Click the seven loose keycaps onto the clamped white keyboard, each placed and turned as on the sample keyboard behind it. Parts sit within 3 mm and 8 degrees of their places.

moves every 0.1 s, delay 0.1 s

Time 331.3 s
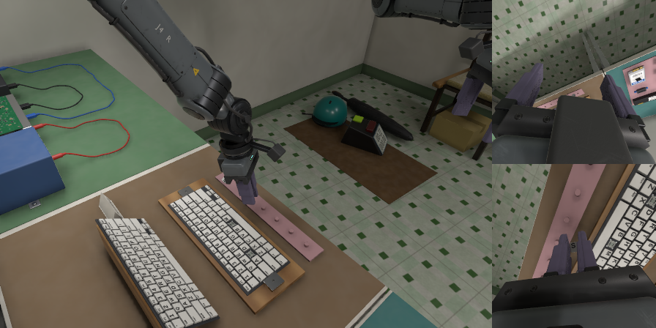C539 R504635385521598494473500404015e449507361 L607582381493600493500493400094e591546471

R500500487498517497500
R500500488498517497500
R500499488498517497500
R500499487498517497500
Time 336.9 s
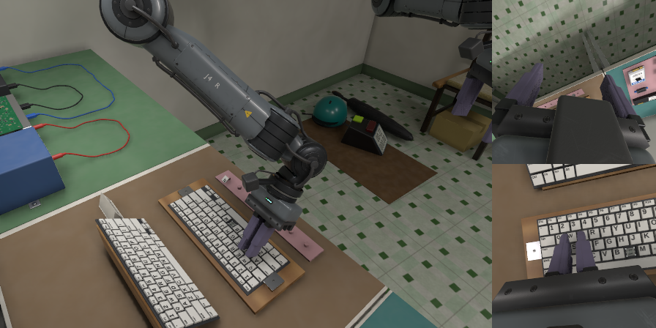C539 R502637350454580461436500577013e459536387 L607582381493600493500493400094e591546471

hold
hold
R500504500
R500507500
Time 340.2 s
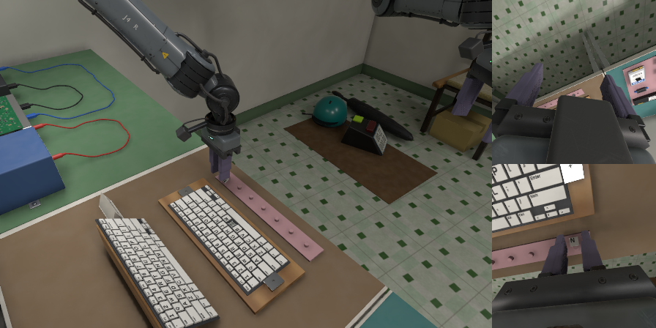C539 R485637408496600497440500580025e425517409 L607582381493600493500493400094e591546471

R500509499
R500505499
R500502500
hold
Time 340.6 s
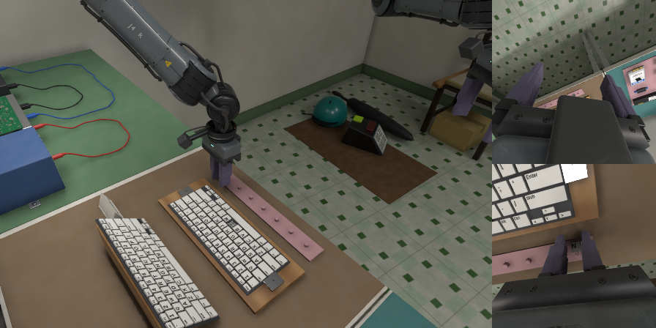C539 R486641407496600497440500580025e426520410 L607582381493600493500493400094e591546471

hold
R500500500500500500488
hold
hold
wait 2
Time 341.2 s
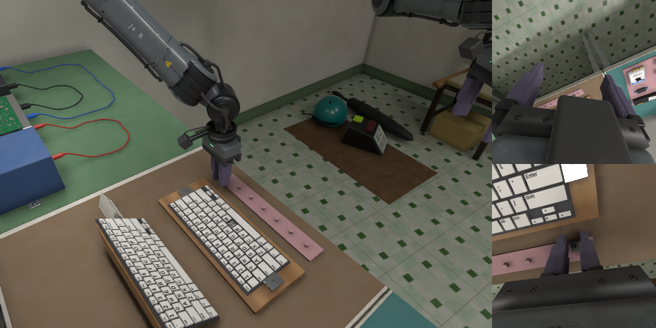C539 R486642407496600497440500580021e426520410 L607582381493600493500493400094e591546471

hold
hold
R500500500500500500496
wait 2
R500491500498500502500
R500483499496500505500
R501485492493499509500
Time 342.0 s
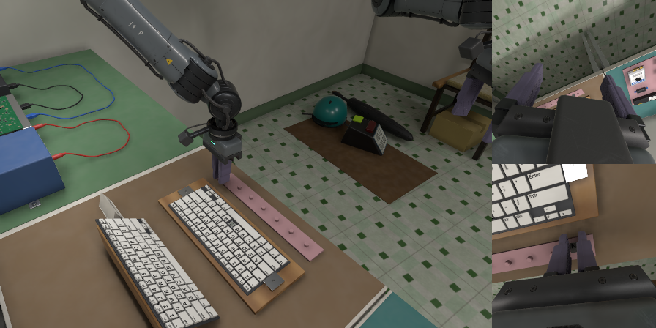C539 R486639407494600495440500580015e426520410 L607582381493600493500493400094e591546471

R503490482491499512500
R506494470491499512500
R507497461491499512500
R507498457490499512500
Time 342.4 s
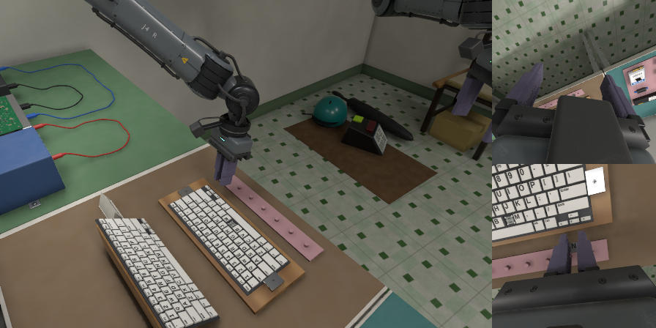C539 R487635400480597484439500579015e429522407 L607582381493600493500493400094e591546471

R508498457490499512500
R508500457490498512500
R508502459490498512500
R506504467492499510500
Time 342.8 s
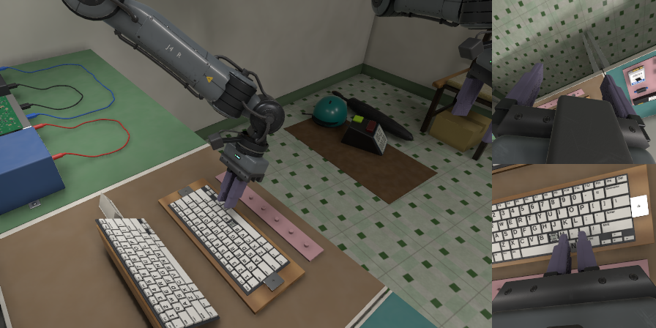C539 R490635379461587468437500577015e440529397 L607582381493600493500493400094e591546471

R504505478494500507500
R501506490497500504500
R501505496
R501503500
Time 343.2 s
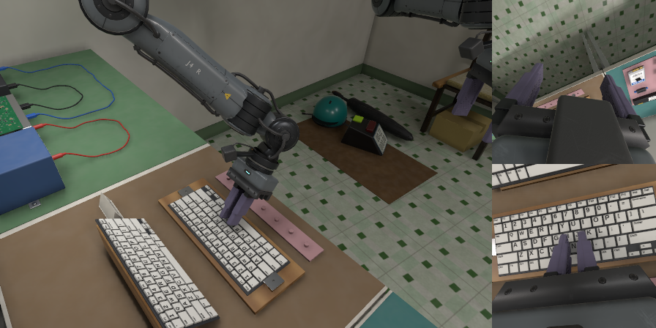C539 R492637370453580462436500577015e449533391 L607582381493600493500493400094e591546471

R500501500
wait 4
R499500501
hold
hold
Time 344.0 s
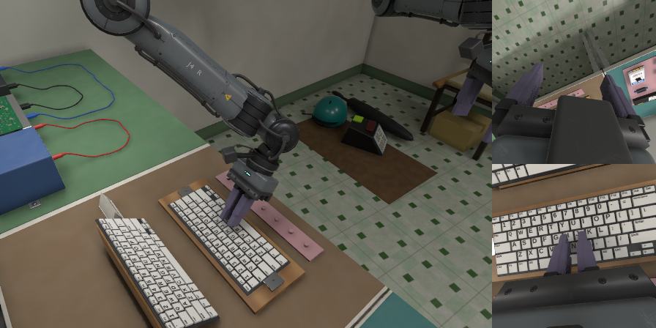C539 R492637370454580462436500577015e449533391 L607582381493600493500493400094e591546471

hold
R500502499
R500503499499500500510
R501502500499500500506
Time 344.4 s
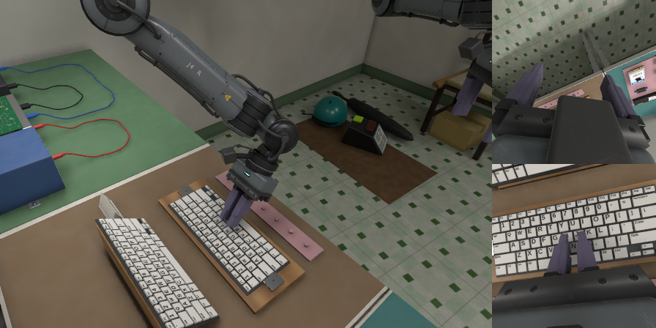C539 R492638370454580462436500577015e449533391 L607582381493600493500493400094e591546471

hold
hold
hold
hold
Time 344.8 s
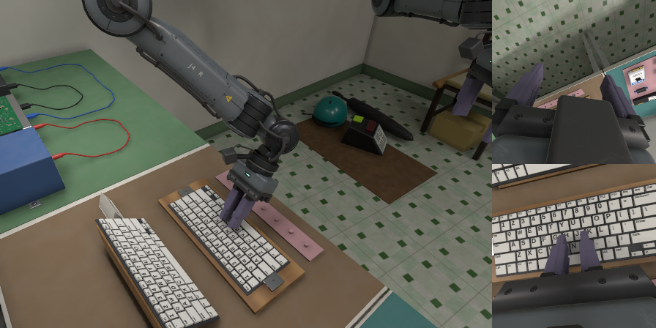C539 R492638370454580461436500577021e450533391 L607582381493600493500493400094e591546471

hold
hold
R499498500
R499495500500500500479
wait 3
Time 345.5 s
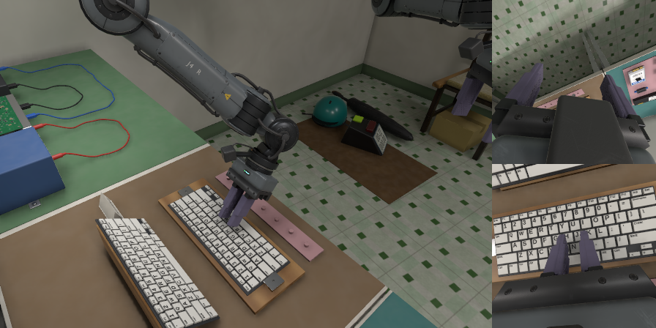C539 R491637370454580461436500577021e449533391 L607582381493600493500493400094e591546471

hold
hold
hold
R500503500
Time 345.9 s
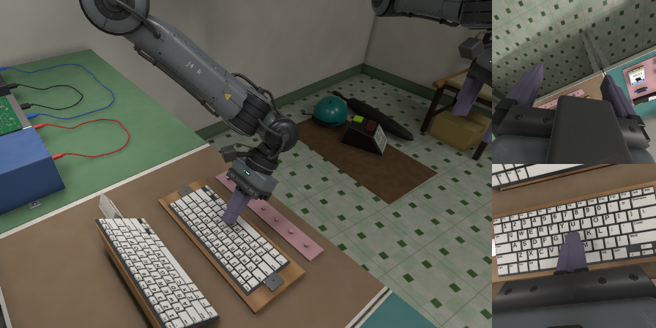C539 R491637370454580461436500577000e449533391 L607582381493600493500493400094e591546471

R500507500
R500509500
R500510500
R500510500
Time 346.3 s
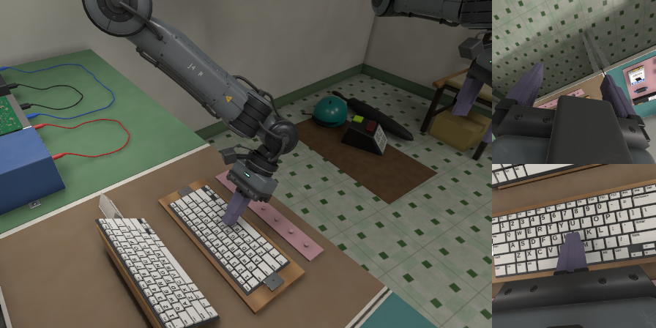C539 R491638370453580461437500577000e450534391 L607582381493600493500493400094e591545471

hold
R500510500501499499500
hold
R500509500
R500501500500497499500
